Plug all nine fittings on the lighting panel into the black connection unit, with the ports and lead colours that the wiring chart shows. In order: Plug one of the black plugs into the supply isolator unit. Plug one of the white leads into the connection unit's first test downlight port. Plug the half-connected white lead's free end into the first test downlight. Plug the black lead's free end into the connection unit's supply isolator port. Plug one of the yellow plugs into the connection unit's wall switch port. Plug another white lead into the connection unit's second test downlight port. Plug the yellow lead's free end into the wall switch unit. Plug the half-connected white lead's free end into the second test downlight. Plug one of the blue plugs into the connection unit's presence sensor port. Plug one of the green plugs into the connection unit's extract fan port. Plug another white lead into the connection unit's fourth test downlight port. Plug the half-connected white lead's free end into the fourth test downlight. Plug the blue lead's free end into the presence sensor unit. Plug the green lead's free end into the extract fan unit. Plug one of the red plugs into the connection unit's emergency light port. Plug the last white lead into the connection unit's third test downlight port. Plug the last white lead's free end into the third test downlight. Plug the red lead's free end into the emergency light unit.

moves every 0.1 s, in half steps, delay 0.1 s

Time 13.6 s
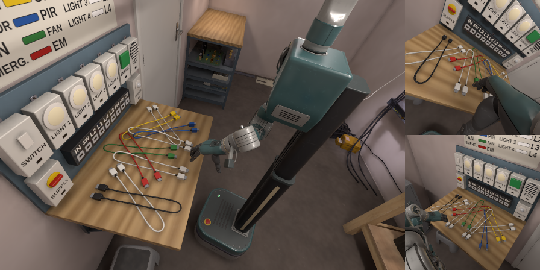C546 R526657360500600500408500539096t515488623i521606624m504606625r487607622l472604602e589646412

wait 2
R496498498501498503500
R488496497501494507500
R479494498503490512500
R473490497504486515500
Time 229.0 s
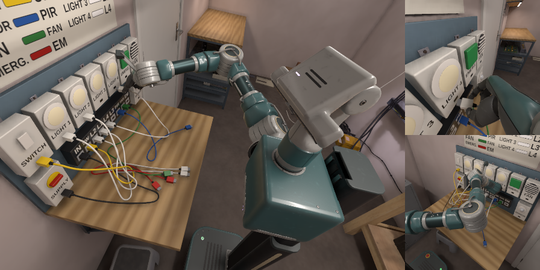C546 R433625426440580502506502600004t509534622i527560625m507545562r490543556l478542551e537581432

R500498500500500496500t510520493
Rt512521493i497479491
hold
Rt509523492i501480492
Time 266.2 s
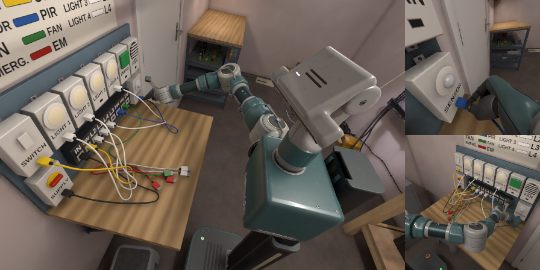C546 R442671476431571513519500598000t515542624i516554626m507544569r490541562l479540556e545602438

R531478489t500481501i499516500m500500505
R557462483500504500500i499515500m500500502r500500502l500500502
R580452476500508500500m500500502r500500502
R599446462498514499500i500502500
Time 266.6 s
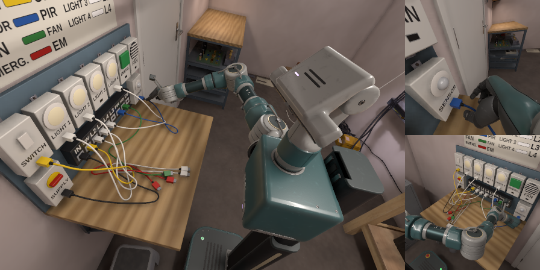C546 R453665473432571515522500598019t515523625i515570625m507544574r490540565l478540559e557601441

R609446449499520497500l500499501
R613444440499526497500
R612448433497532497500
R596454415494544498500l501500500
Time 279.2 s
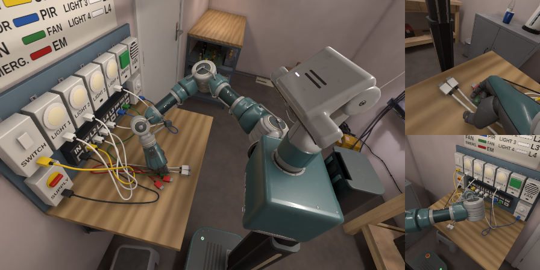C546 R487679369533591523533512407020t515523625i515571625m507544575r490540566l479539559e516596423

R471480476496498485500
R465484474495496482500
R464488473495496481500
R466490472497498481500
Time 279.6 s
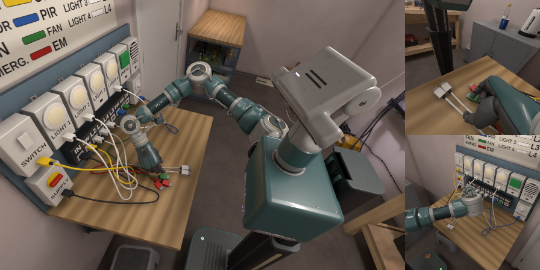C546 R481675365543588521536505407020t515523625i515571625m507544575r490540566l479539559e508598415

R471490476498498484500
R481492483498498488500
R491496490
hold
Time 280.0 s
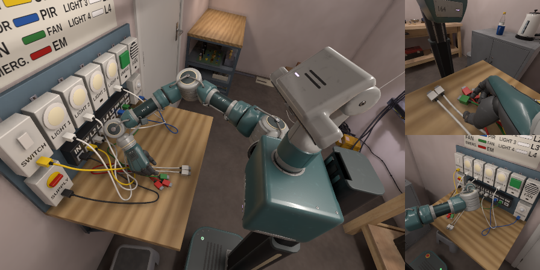C546 R475673361551583520538499407020t515523625i515571625m507544575r490540566l479539559e502601409

hold
hold
hold
R506500496499504502500
R511504494498508506500
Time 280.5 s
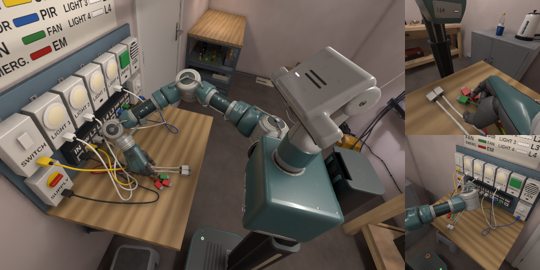C546 R475673361551583520538499407020t515523625i515571625m507544575r490540566l479539559e502601409

R520506494498512510500
R526508491497514512500
R526508490497516512500
R524510489497516512500
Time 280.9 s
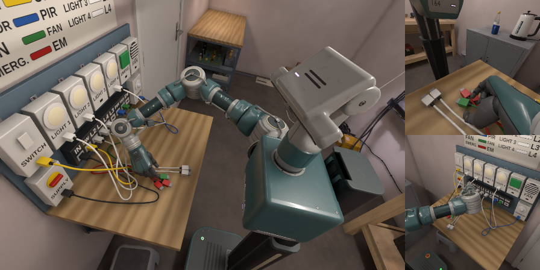C546 R480675359546588513528500404020t515523625i515571625m507544575r490540566l479539559e508600416

R519512491498512510500
R511514494499508508500
R503518497
R498518499
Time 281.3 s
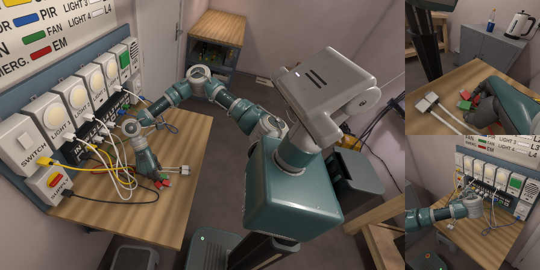C546 R482678358542590510522500402020t515523625i515571625m507544575r490540566l479539559e512600419

R498512499
R500504500
R500500504
R500498511
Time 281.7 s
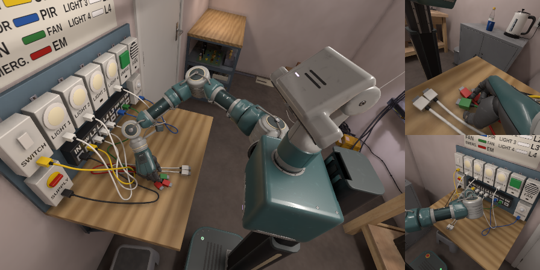C546 R481680359542590510522500402020t515523625i515571625m507544575r490540566l479539559e511601419

R499498513500498500500
R500500511500496500500
R499502508500494500500
R498502504500492500500
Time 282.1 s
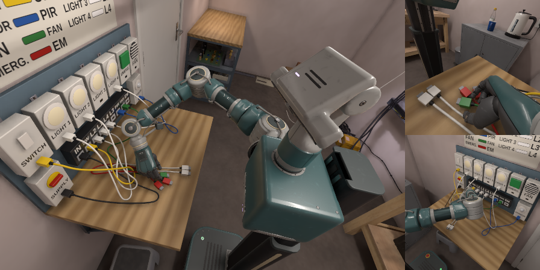C546 R481680361542590510524500403020t515523625i515571625m507544575r490540566l479539559e512602419

R499500502500492500500
R500500500500492500500
R499500502502492501500
R499502502502492501500
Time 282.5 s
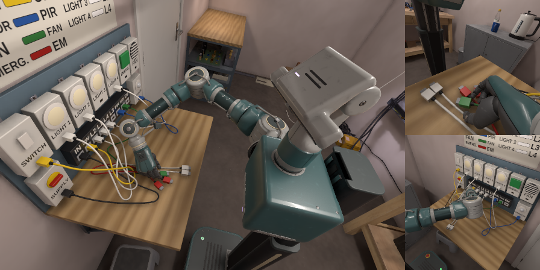C546 R480680362541590513530500405020t515523625i515571625m507544575r490540566l479539559e510602418

R499502502500494500500
R500500500500496500500
hold
R501498498500498500500
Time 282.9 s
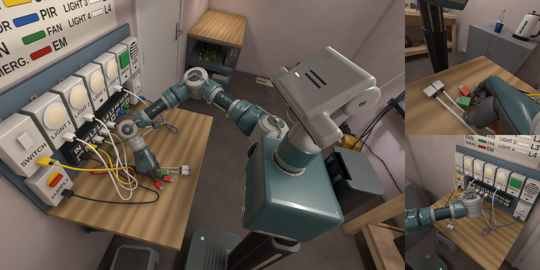C546 R480681363541590514533500405020t515523625i515571625m507544575r490540566l479539559e509602417

hold
hold
hold
R503500499500504500500
R503500499498508499500
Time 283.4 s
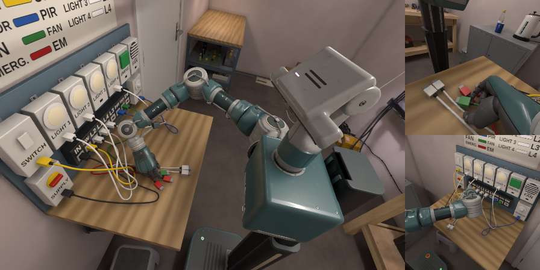C546 R480681363541590514533500406020t515523625i515571625m507544575r490540566l479539559e510602417

R504500502496512498500e509500508
R504500502496512500500
R504502500496514500500
R505502498496514498500
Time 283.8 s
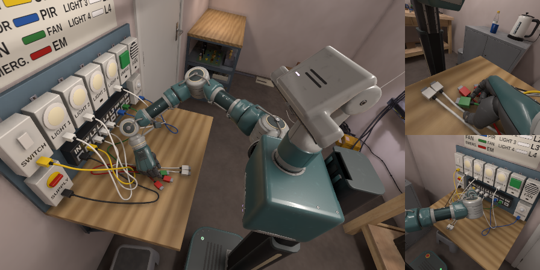C546 R480681363542590508526497403020t515523625i515571625m507544575r490540566l479539559e512602419

R504500500496514498500
R504500500496514500500
R506502501496514500500
R504502500496514500500
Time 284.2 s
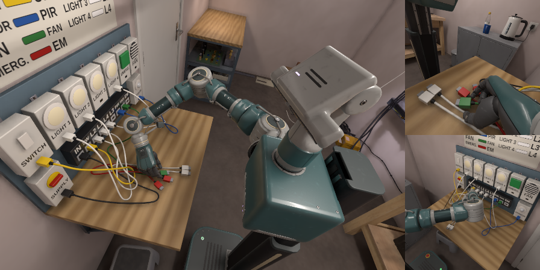C546 R481681363543590501515494401020t515523625i515571625m507544575r490540566l479539559e515603422

R504500500496512498500
R503500499498510499500
R503500499
hold
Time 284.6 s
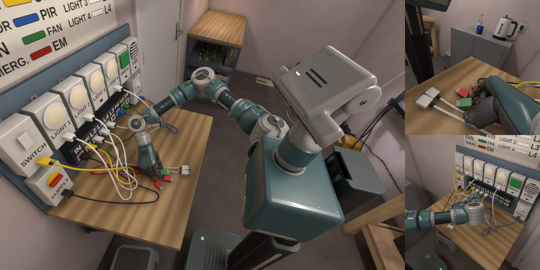C546 R481682363544590496507492401020t515523625i515571625m507544575r490540566l479539559e518604424

hold
R502498496t500504500i500497500
R502498494t500506500i500495500
Rt500506500i500495500
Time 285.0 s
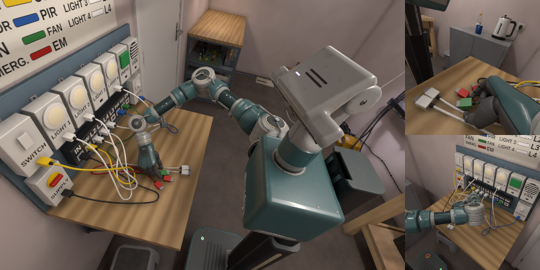C546 R481682363544590496507492401018t515524625i515570625m507544575r490540566l479539559e518604424

R503500497t499506500i500494500
Rt499505500i500494500
Rt500501500i500498500
Rt501509497i501490497m500500498r500500499l500500499
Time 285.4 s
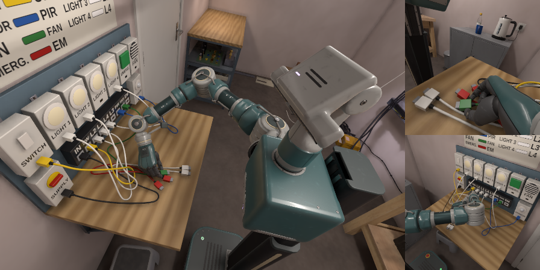C546 R482682363544590496507492401011t515529625i515566626m507544575r490540566l479539559e518604424

R501498498t502518494i503482494m500500497r500500497l500500497
R504486500t503525491i504476491m500500497
R506474502m500500497r500500497
R507468503t502525491i504476491m500500497r500500497l501501498
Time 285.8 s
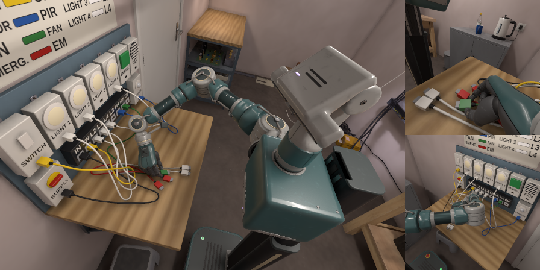C546 R482680363544590496507492401008t515531624i515564625m507544572r490540563l479539557e519603425

R507470503m500500497l501501498
R506480502m500500497r500500497l501501498
R503492499m500500497r500500497l500500498
hold
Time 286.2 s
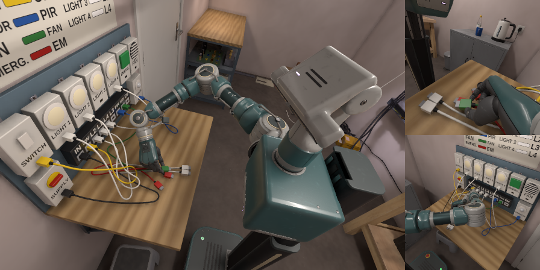C546 R483675364544590496507492401008t515531624i515564625m507544568r490540560l479540554e520601426

Rm500500497r500501498l500500498
hold
R503496499t503528488i505472488m500500497r499501498l500501498
R503484499t504535483i507466483m500501498r499501499
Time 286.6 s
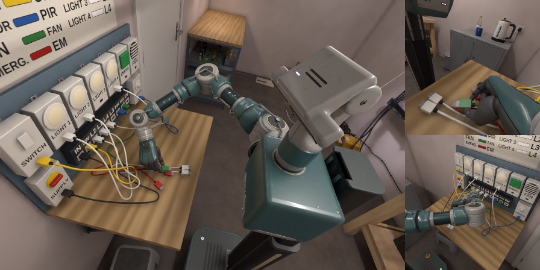C546 R483675364544590496507492401008t516531624i515564625m507544565r490541558l479541552e520601426

R503466499t504536483i507465482
R506438507500490500500i506464481r500502499
R514418519501478498500
R523408538502460496500t504536483i507464482
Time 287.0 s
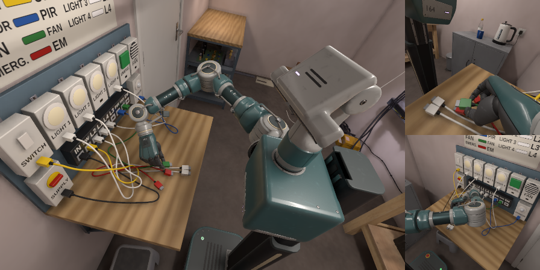C546 R484664366544590499514492401008t516532624i515563625m507545563r490542556l478541551e522596427

R533408556502444494500e499458493
R537410566504434495500e496456489
R536414568507432494500
R525420572507432494500
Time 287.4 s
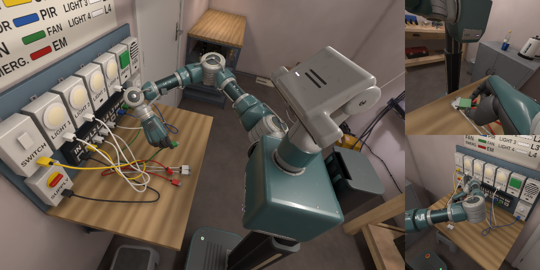C546 R490646380542588520554493416008t516532624i515563625m507545563r490543556l478541551e523587426

R511430575507432494500e492446479
R495444576506434496500e487400455
R487452575508438497500e488376436
R478456582510438498500e493388431
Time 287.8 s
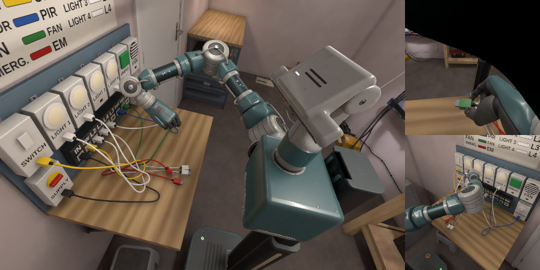C546 R490634397530587540585494448008t516532624i515563625m507545563r490543556l478541551e522570419

R468458593509436500500e497418442
R461460601509432500500e506448466
R458460602508430501500e518474495
R458462602508430501500
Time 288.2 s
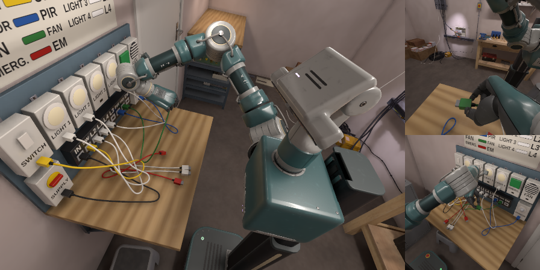C546 R481626417508584553600496491008t516532624i515563625m507545563r490543556l478541551e523558412

R457466604508430501500
R456478607507428503500e546510540
R453488608507428505500e554524552
R450500611507426505500e560542563
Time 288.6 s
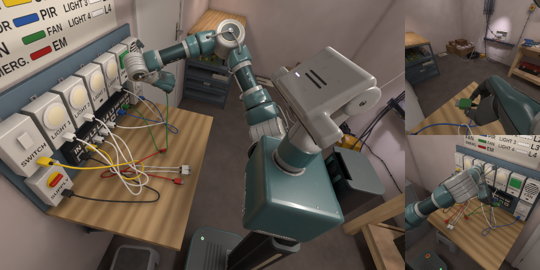C546 R471621440480583553592497539008t516532624i515563625m507545563r490543556l478541551e533559419

R445510611508426506500e564568574
R445516611506426507500e569594578
R445516611506428507500e572606570
R445512601506438507500e555594550
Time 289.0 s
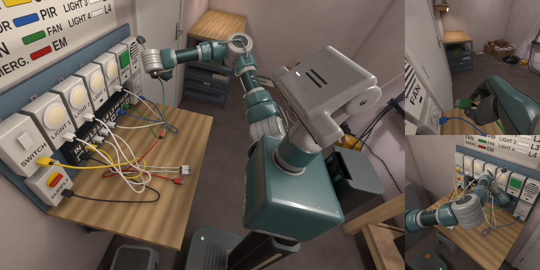C546 R459624462453580537561499579008t517532624i515563625m507545563r490543556l478541551e546575434

R440510583506450507500e525572528
R441506555504466506500e497548512
R450502529e476528500
R470500509502494501500e476510496
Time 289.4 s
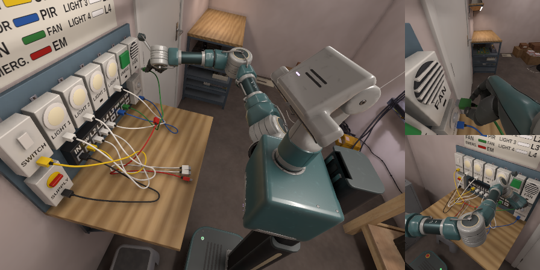C546 R447626475443578525540500591008t517532624i515563625m507545563r490543556l478541551e547586437

R487498501
hold
hold
R503500497
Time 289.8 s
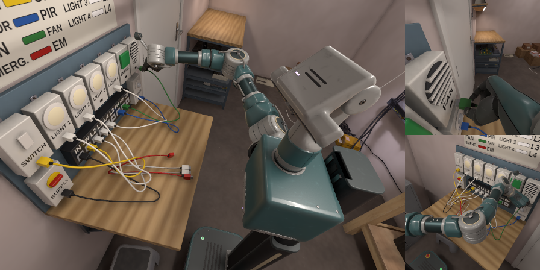C546 R445625475443578525540499592008t517532624i515563625m507545563r490543556l478541551e546586436

hold
hold
hold
R499498497t502535484i507466484l500501500
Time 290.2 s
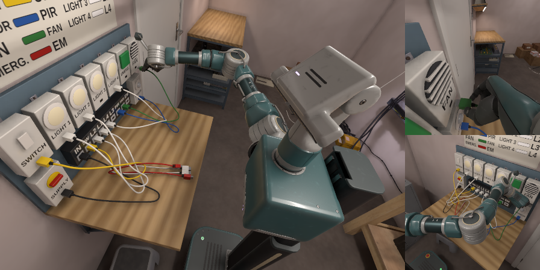C546 R445626475443578525539499592008t517532624i515563625m507545563r490543556l478541551e546586437

R494496498499500497500t501532486i506469486
R493496497500500496500t500530487i505471487
R493496497501500494500t500528488i505472488
Rt500527489i504473489
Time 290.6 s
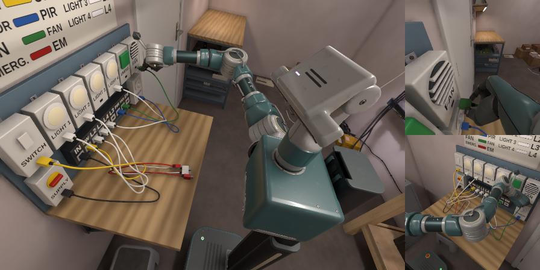C546 R443626475445580525539498592008t515532624i517564625m507545563r490543556l478542551e543585436

Rt502526490i503474489
hold
Rt506525491
Ri505475490
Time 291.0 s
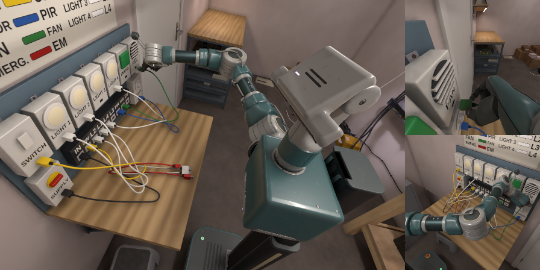C546 R443626475446580525539498592008t514531624i515563625m507545563r490543556l478542551e543585435

hold
hold
R503496497
Rt506524491
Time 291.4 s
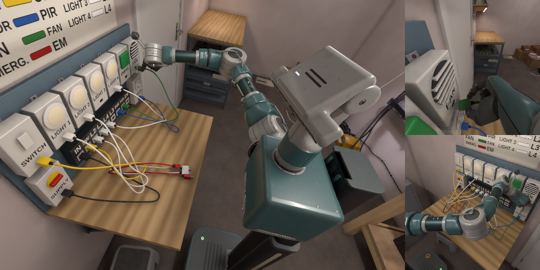C546 R443626475446580525539498592007t512532624i524563626m507545563r490543556l478542551e543585435

hold
Rt509524491
Rt509524491i495475489
Rt509525491
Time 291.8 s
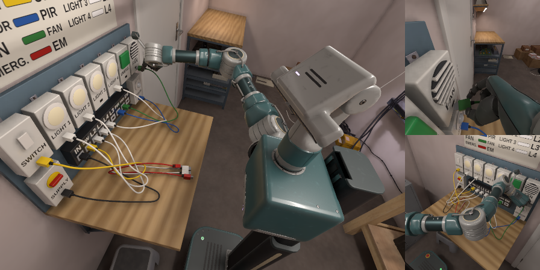C546 R443625475446580525539498592007t515532624i527562626m507545563r490543556l478542551e543585435

Rt508525490i493474488
Rt511525490i488477489
Rt513524490
Rt512525490i498476490
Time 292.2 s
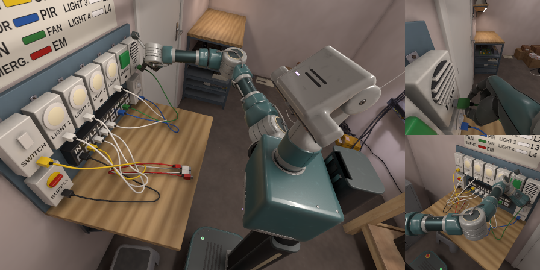C546 R443625475446580525539498592007t521532624i516561625m507545563r490543556l478542551e543585435

Rt504525490i503481492
Rt496522492i503482493
Rt493519493i504481492
Rt492518494i504479492
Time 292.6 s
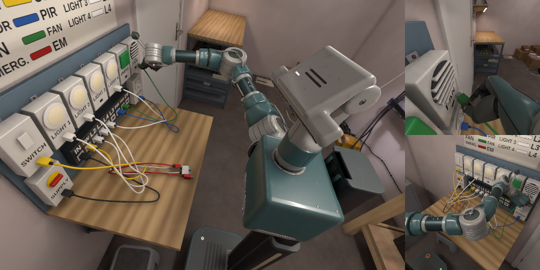C546 R443625475446580525539498592002t528536623i515562625m507545563r490543556l478542551e543585435

hold
Rt493518493i503477491
hold
hold
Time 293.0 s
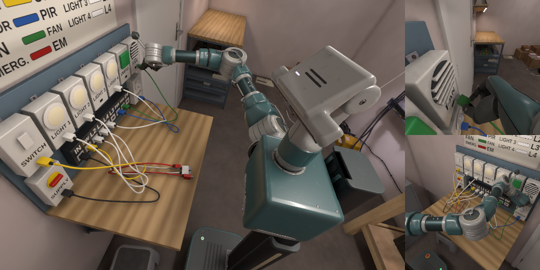C546 R443625475446580525539498592005t522534624i515562625m507545563r490543556l478542551e543585435

hold
Rt497521492i504478491
hold
hold
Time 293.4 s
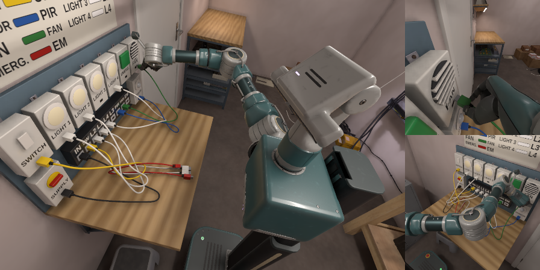C546 R443625475446580525539498592005t520534624i515562625m507545563r490543556l478542551e543585435

hold
hold
hold
Rt497521492i504477491
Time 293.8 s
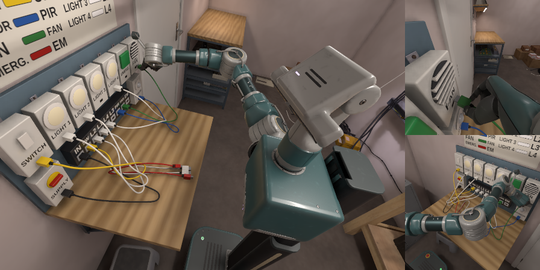C546 R443625475446580525539498592005t520534624i515562625m507545563r490543556l478542551e543585435

hold
hold
hold
hold
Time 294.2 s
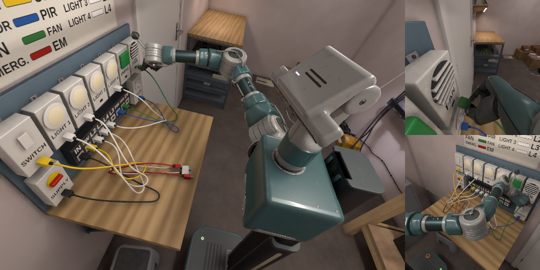C546 R443625475446580525539498592006t517533624i515562625m507545563r490543556l478542551e543585435

hold
hold
hold
hold
